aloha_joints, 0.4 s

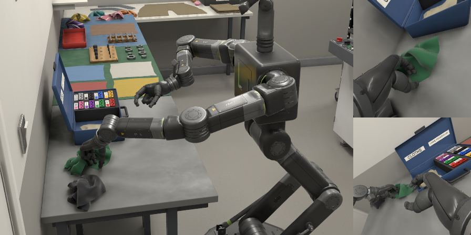R joints 78 61 -94 138 3 -63 161, 465 -121 1020, 52 74 -42, 82 -58 0, 46, tips 15 16 125, 24 77 125, 6 77 125, -10 40 66, -22 39 60. L joints 79 10 -79 36 94 -49 -31, 680 51 866, 2 -2 -100, -65 76 -2, 23, tips 15 -26 125, 24 -62 126, 6 -66 125, -10 -40 66, -21 -39 59. Torso joints 290. Base. Camera 679 1623 1808, -18 -88 -44, -98 20 -1
[1.375, 0.166, -1.385, 0.629, 1.638, -0.860, -0.540, 0.24, 0.015, -0.026, 0.125, 0.024, -0.062, 0.126, 0.006, -0.066, 0.125, -0.010, -0.040, 0.066, -0.021, -0.039, 0.059, 1.367, 1.061, -1.638, 2.413, 0.046, -1.103, 2.801, 0.48, 0.015, 0.016, 0.125, 0.024, 0.077, 0.125, 0.006, 0.077, 0.125, -0.010, 0.040, 0.066, -0.022, 0.039, 0.060, 0.290, 0.000, 0.000, 0.000]

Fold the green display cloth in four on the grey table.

[1.372, 0.165, -1.384, 0.627, 1.639, -0.856, -0.543, 0.06, 0.015, -0.035, 0.125, 0.024, -0.051, 0.126, 0.006, -0.056, 0.126, -0.010, -0.040, 0.066, -0.021, -0.039, 0.059, 1.367, 1.061, -1.638, 2.412, 0.045, -1.103, 2.802, 0.48, 0.015, 0.016, 0.125, 0.024, 0.078, 0.125, 0.006, 0.078, 0.125, -0.010, 0.040, 0.067, -0.021, 0.040, 0.059, 0.290, 0.000, 0.000, 0.000]
